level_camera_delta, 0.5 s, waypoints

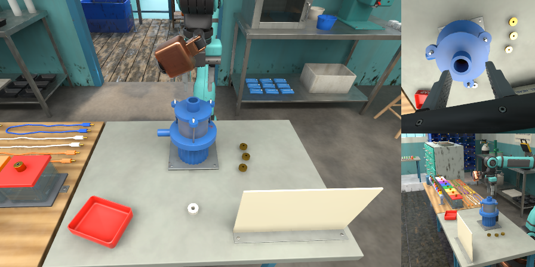R -1 306 541, 1 100 1, 100 -1 4, 54. Camera 582, 1 66 75, 100 -2 0

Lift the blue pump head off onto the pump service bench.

R486556497499500501500
